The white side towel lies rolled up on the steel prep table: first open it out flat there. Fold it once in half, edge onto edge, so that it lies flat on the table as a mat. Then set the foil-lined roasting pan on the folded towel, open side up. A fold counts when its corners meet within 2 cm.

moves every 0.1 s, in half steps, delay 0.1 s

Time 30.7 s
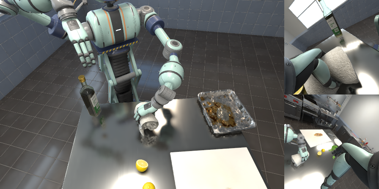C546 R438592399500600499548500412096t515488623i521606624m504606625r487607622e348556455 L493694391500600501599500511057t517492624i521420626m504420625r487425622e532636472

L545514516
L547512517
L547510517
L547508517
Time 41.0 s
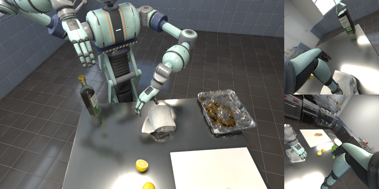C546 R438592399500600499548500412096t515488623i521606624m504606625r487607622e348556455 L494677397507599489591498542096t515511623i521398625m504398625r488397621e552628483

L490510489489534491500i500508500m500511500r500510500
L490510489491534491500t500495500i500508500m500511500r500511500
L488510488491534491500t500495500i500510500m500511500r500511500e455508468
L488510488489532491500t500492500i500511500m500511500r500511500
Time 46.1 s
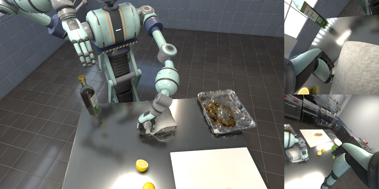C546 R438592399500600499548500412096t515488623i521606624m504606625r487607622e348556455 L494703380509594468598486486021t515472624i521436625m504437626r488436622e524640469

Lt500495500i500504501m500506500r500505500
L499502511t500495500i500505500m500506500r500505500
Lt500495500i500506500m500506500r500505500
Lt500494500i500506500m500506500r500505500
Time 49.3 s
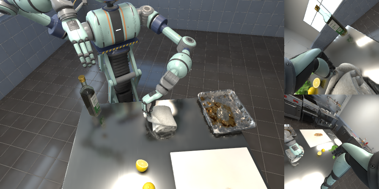C546 R438592399500600499548500412096t515488623i521606624m504606625r487607622e348556455 L496684395494594467597514520000t515459625i522447627m507456624r488453622e555641489

hold
hold
hold
hold
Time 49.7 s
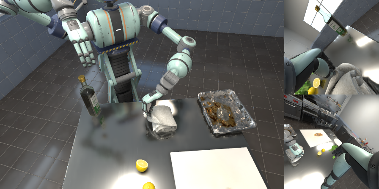C546 R438592399500600499548500412096t515488623i521606624m504606625r487607622e348556455 L496683395494594467597514520000t515459625i522447627m507456624r488453622e555641489

hold
hold
hold
hold
L498498504
hold
hold
hold
hold
hold
L498498504
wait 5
R502504501507498490500t500502501i500498501m500498500r500498500 L503462503500494509500
R503510497515494481500t500505501i500495501m500494500r500494500 L507424503501490516500
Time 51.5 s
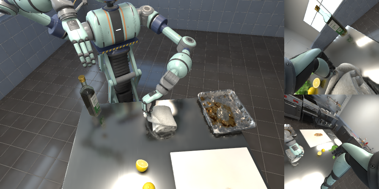C546 R439593399500600500548500412096t515488623i521606624m504606625r487607622e347557454 L496683395493594467597515520000t515459625i522447627m507456624r488453622e556640490

R504512495519492478500t500509501i500491501m500491500r500491500 L510410502502490519500
R503512493517492477500t500510501i500490500m500489500r500490500 L508412502502490519500e502478495
R504512495518494475500t500511500i500490500m500489500r500489500 L510412502502488519500e502476495
R505514498520494476500t500511500i500490500m500489500r500489500 L509412504502490519500e499480493
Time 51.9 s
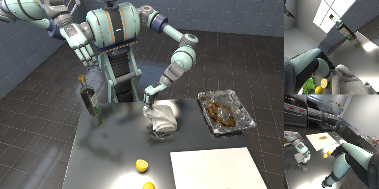C546 R440595398515598512553502415085t515497624i521596625m504597625r488598622e344563450 L498666395483593467593526527000t515459625i522447627m507456624r488453622e559636491

R506512496519494478500t500511500i500490500m500489500r500489500 L507412503502490519500e497480492
R504514495517494477500t500504500i500497500m500498500r500494500 L507414503501490518500e497482492
R504514495517494477500t501517499i500490500m500495500r500495500 L507412503499490517500e497482492
R504514495517492477500t500501500i500498500m500498500r500499500 L507414503497492516500e496478489
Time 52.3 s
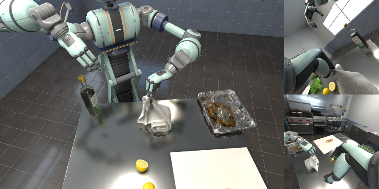C546 R443598397531591527558505418061t515509625i521585625m504585625r488585622e340572444 L500647395473590467585538535000t515459625i522447627m507456624r488453622e562630493

R506514496517492477500t500503500i500498500m500498500r500498500 L507414503498492514500
R506516496519494478500t499495500i500501500m500498500 L507414503498492514500
R505516498519494478500 L505414504497492516500
R505514498519492478500 L506414505497492516500
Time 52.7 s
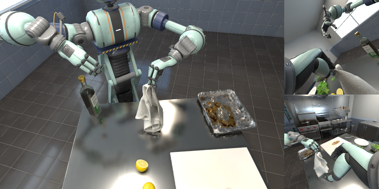C546 R446602396545578543564506423055t515513624i521582625m504583625r488582622e338583439 L502626395463586463577550540000t515459625i522447627m507456624r488453622e564623494

R506514496518494475500 L506414505498492514500
R508516497518494475500 L505414504498492514500e491470487
R505516498519494478500 L505412504498492514500
R505516498519494478500 L506412505497490516500
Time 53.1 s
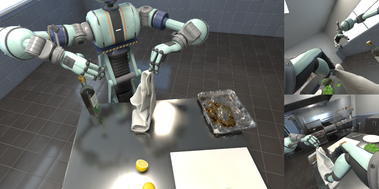C546 R448605394555562556569504428055t515512624i521582626m504582625r488582622e337591435 L503607395456580460568559543000t515459625i522447627m507456624r488453622e564616494

R505516498517492477500 L505414504497490516500
R508516497517494477500 L505416504498492514500
R508514497515494481500e527528466 L505424504499494513500e483474484
R506512501515494482500e527542464 L505434504499494513500e485476484
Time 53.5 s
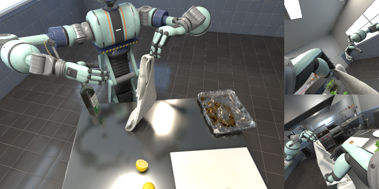C546 R450607393560546565573502431055t515511624i521582626m504582625r488582622e338596433 L504590395451575456559566546000t515459625i522447627m507456624r488453622e564612494

R502510501513496486500e527542466 L502446505498494510500
Re522524475 L500470504
hold
hold
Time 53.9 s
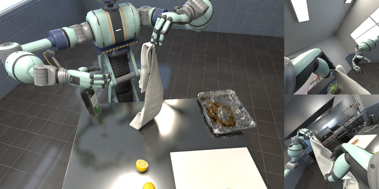C546 R451609393562535571575500434055t515511624i521582626m504582625r488582622e339605430 L505579395447571453553570547000t515459625i522447627m507456624r488453622e563606494

hold
hold
hold
R498498505 L498498505
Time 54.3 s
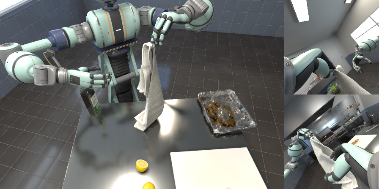C546 R451609393562535571575500434055t515511624i521582626m504582625r488582622e339605430 L505579395447571453553570547000t515459625i522447627m507456624r488453622e563606494

R497496507 L497498507
hold
hold
hold
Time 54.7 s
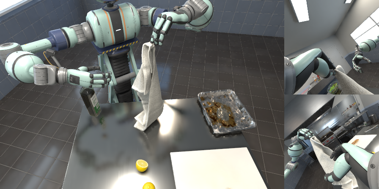C546 R451609393562535571575500434055t515511624i521582626m504582625r488582622e338605430 L505579396447571453553570547000t515459625i522447627m507456624r488453622e563607495

hold
hold
hold
hold
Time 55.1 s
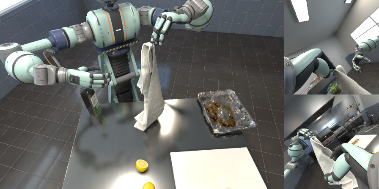C546 R451609393562535571575500434055t515511624i521582626m504582625r488582622e338605430 L505579395447571453553570547000t515459625i522447627m507456624r488453622e563607495

hold
hold
hold
hold
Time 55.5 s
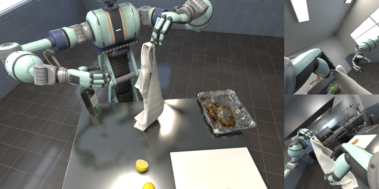C546 R451609393562535571575500434055t515511624i521582626m504582625r488582622e338605430 L505579395447571453553570547000t515459625i522447627m507456624r488453622e563607494

hold
hold
hold
hold
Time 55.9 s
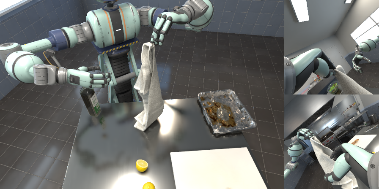C546 R451609393562535571575500434055t515511624i521582626m504582625r488582622e338605430 L505579395447571453553570547000t515459625i522447627m507456624r488453622e563607494

hold
hold
hold
hold
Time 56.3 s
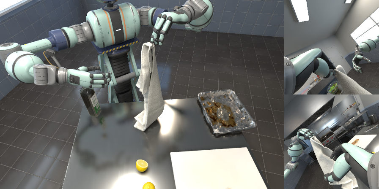C546 R451609393562535571575500434055t515511624i521582626m504582625r488582622e338605430 L505579395447571453553570547000t515459625i522447627m507456624r488453622e563607494

hold
hold
hold
hold
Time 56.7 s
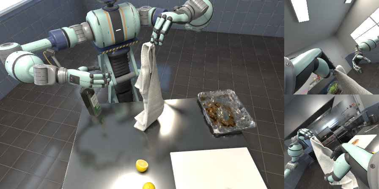C546 R451609393562535571575500434055t515511624i521582626m504582625r488582622e338605430 L505579395447571453553570547000t515459625i522447627m507456624r488453622e563607494

hold
hold
hold
hold
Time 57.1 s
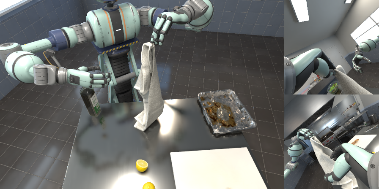C546 R451609393562535571575500434055t515511624i521582626m504582625r488582622e338605430 L505579395447571453553570547000t515459625i522447627m507456624r488453622e563607494

hold
hold
hold
hold
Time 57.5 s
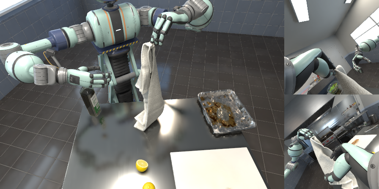C546 R451609393562535571575500434055t515511624i521582626m504582625r488582622e338605430 L505579395447571453553570547000t515459625i522447627m507456624r488453622e563607494

hold
hold
hold
hold
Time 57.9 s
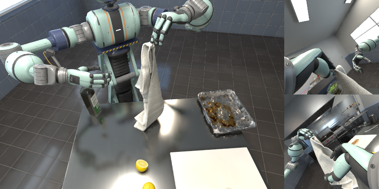C546 R451609393562535571575500434055t515511624i521582626m504582625r488582622e338605430 L505579395447571453553570547000t515459625i522447627m507456624r488453622e563607494

hold
hold
hold
hold
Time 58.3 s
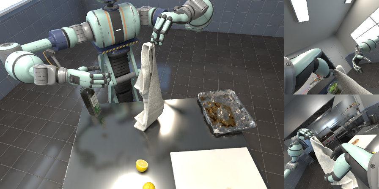C546 R451609393562535571575500434055t515511624i521582626m504582625r488582622e338605430 L505579395447571453553570547000t515459625i522447627m507456624r488453622e563607494

hold
hold
hold
hold
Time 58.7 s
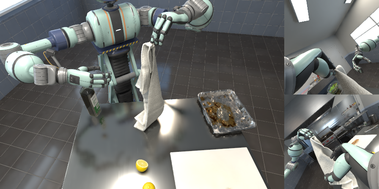C546 R451609393562535571575500434055t515511624i521582626m504582625r488582622e338605430 L505579395447571453553570547000t515459625i522447627m507456624r488453622e563607494

hold
hold
hold
hold
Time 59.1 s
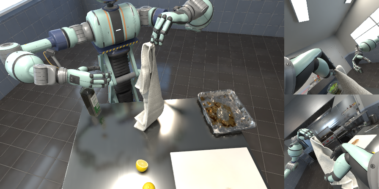C546 R451609393562535571575500434055t515511624i521582626m504582625r488582622e338605430 L505579395447571453553570547000t515459625i522447627m507456624r488453622e563607494

hold
hold
R523502480490502507500
R548508458482502516500
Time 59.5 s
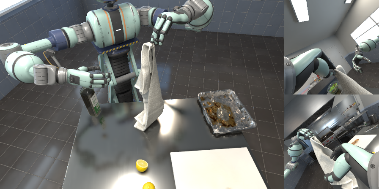C546 R453609391562538569575500433055t515511624i521582626m504582625r488582622e340603428 L505579396447571453553570547000t515459625i522447627m507456624r488453622e563607494

R560510450480502520500
R561510449480504520500
R558510450478504519500
R555508452478504519500
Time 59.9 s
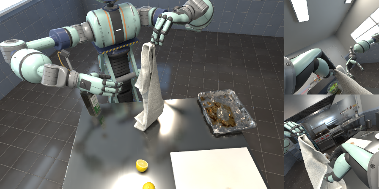C546 R465612380557554562574501432055t515511624i521582626m504582625r488582622e352596422 L505579395447571453553570547000t515459625i522447627m507456624r488453622e563607494

R554508454478504519500
R550508457479504517500
R531506475487504509500
R509502495
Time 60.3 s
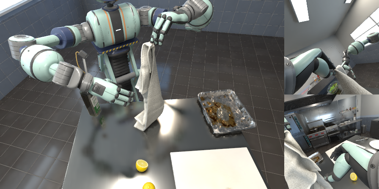C546 R477615369550570551572500430055t515511624i521582626m504582625r488582622e370588416 L505579395447571453553570547000t515459625i522447627m507456624r488453622e563607495

hold
R493496506
hold
R500498504499500502500
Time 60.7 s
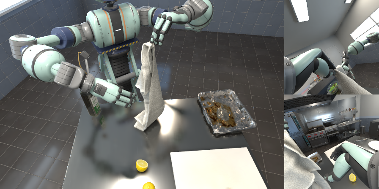C546 R476615369550570551571499430055t515511624i521582626m504582625r488582622e370588416 L505579396447571453553570547000t515459625i522447627m507456624r488453622e563607495

hold
R498498504
hold
hold
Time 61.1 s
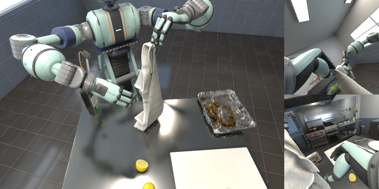C546 R477615369550571551572500430055t515511624i521582626m504582625r488582622e370588416 L505579395447571453553570547000t515459625i522447627m507456624r488453622e563607494

hold
hold
hold
hold
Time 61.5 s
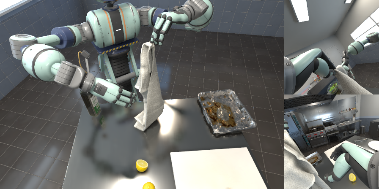C546 R477615369550571551572500430055t515511624i521582626m504582625r488582622e370588416 L505579395447571453553570547000t515459625i522447627m507456624r488453622e563607495

hold
hold
hold
hold
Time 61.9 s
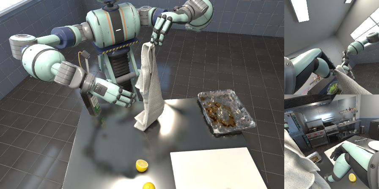C546 R477615369550571551572500430055t515511624i521582626m504582625r488582622e370588416 L505579395447571453553570547000t515459625i522447627m507456624r488453622e563607495

hold
hold
hold
hold
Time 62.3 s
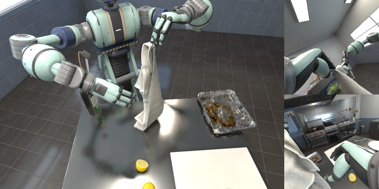C546 R477615369550571551572500430055t515511624i521582626m504582625r488582622e370588416 L505579395447571453553570547000t515459625i522447627m507456624r488453622e563607495

hold
hold
hold
hold
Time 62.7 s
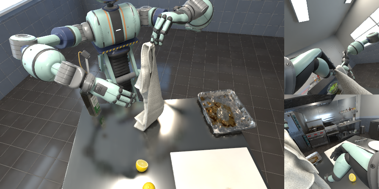C546 R477615369550571551572500430055t515511624i521582626m504582625r488582622e370588416 L505579395447571453553570547000t515459625i522447627m507456624r488453622e563607495

hold
hold
hold
hold
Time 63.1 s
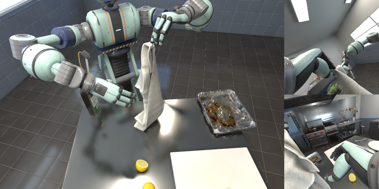C546 R477615369550571551572500430055t515511624i521582626m504582625r488582622e370588416 L505579395447571453553570547000t515459625i522447627m507456624r488453622e563607495

hold
hold
hold
hold
